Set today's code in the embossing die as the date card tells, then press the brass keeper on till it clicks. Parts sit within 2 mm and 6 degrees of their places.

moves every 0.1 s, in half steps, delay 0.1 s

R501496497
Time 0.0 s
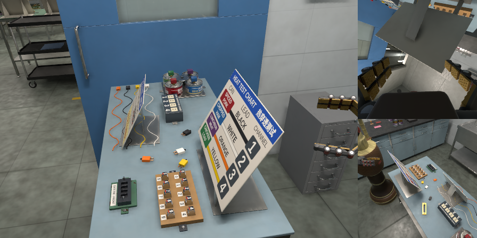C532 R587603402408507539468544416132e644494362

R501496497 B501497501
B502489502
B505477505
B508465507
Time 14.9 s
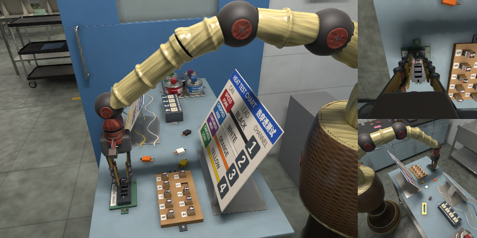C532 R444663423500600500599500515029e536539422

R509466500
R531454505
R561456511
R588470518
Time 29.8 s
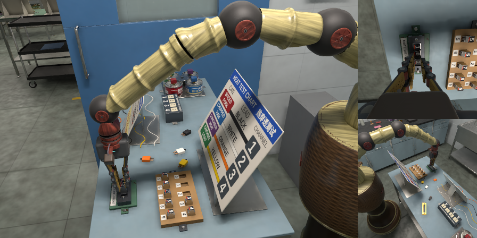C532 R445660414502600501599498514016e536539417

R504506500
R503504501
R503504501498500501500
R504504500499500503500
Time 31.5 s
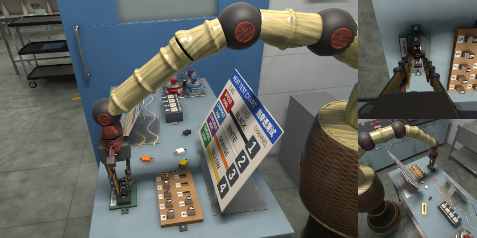C532 R445663414501600500599499514029e536539417

hold
R502482499
R505468497
R523454487
R546456476
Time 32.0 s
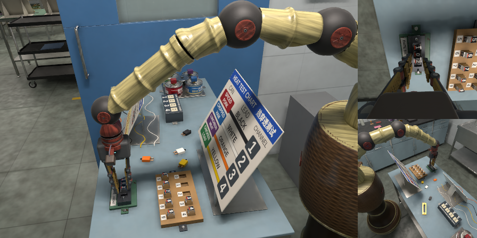C532 R445661414501600500599499514029e536538417

R567466460
R583484450
R592496446500500500500
R590498447
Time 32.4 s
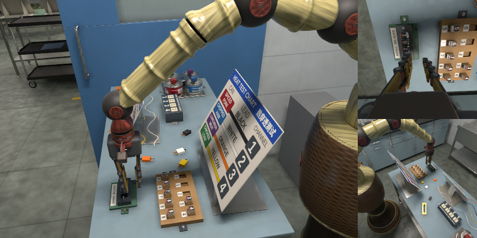C532 R457655406500600500599500514029e543524413

R590496447
R590498447
R583504450500500500500
R573514457
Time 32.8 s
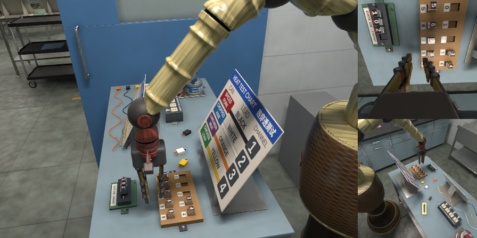C532 R475655395500600500599500515029e551513407

R549522473
R525524488
R508516498
hold
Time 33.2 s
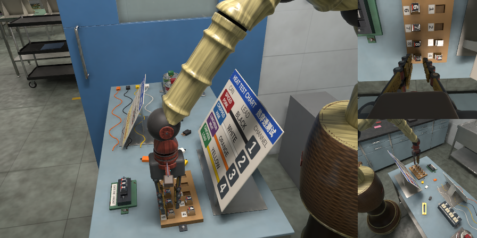C532 R485659389499600500599501515029e554511403

hold
hold
hold
hold
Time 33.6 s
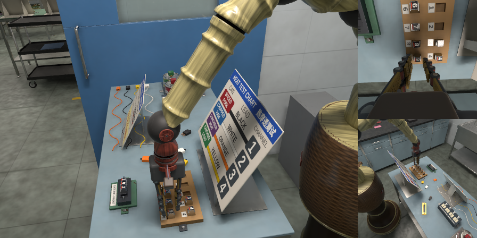C532 R485661389500600500599500515029e553512403

R503504501
R503512501
R503516501
R501514502
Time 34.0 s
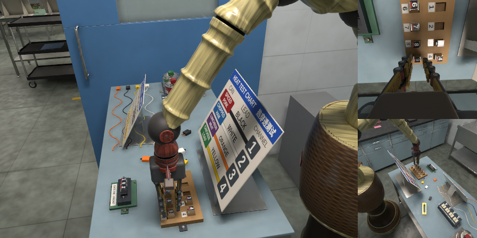C532 R485662389500600500599500515029e553513403

R503508501
hold
hold
R503494501500500500480
